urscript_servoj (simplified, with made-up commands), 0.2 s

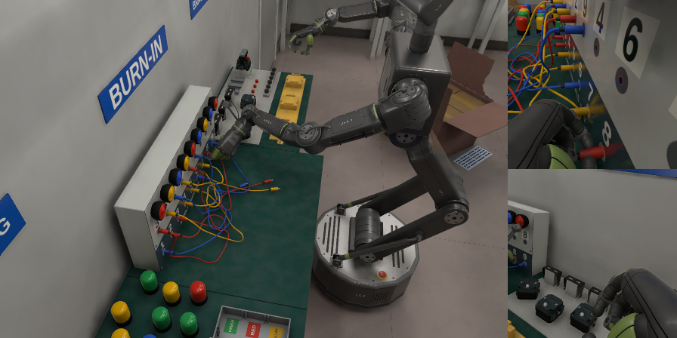R joints 41 95 -49 110 138 -31 -22, 439 -328 238, 13 55 -82, 92 24 31, 10, tips 18 29 106, 18 65 108, 7 43 74, -10 41 66, -21 39 59. L joints 58 6 -65 46 -2 -84 151, 693 187 40, 68 5 -74, 5 -100 -2, 0, tips 14 -39 105, 18 -60 109, 7 -45 63, -10 -43 56, -22 -42 50. Torso joints 404. Base. Camera 284 1298 1030, 15 -73 -67, -98 -21 1
right: servoj([0.7160, 1.6665, -0.8483, 1.9279, 2.4128, -0.5407, -0.3891])
right: rq_move(229)
right: set_thumb([0.018, 0.029, 0.106])
right: set_index([0.018, 0.065, 0.108])
right: set_middle([0.007, 0.043, 0.074])
right: set_ring([-0.010, 0.041, 0.066])
right: set_little([-0.021, 0.039, 0.059])
left: servoj([1.0172, 0.0968, -1.1346, 0.8103, -0.0356, -1.4604, 2.6349])
left: rq_move(255)
left: set_thumb([0.014, -0.039, 0.105])
left: set_index([0.018, -0.060, 0.109])
left: set_middle([0.007, -0.045, 0.063])
left: set_ring([-0.010, -0.043, 0.056])
left: set_little([-0.022, -0.042, 0.050])
set_torso([0.404])
set_base([0.000, 0.000, 0.0000])

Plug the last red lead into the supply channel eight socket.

right: servoj([0.7159, 1.6647, -0.8487, 1.9252, 2.4135, -0.5420, -0.3908])
right: set_index([0.017, 0.065, 0.108])
right: set_ring([-0.010, 0.040, 0.067])
left: servoj([1.0197, 0.0945, -1.1307, 0.8106, -0.0388, -1.4568, 2.6336])
left: set_thumb([0.020, -0.054, 0.095])
left: set_index([0.023, -0.038, 0.094])
left: set_middle([0.007, -0.045, 0.066])
left: set_ring([-0.010, -0.042, 0.058])
left: set_little([-0.022, -0.042, 0.051])
set_base([0.000, 0.000, -0.0010])
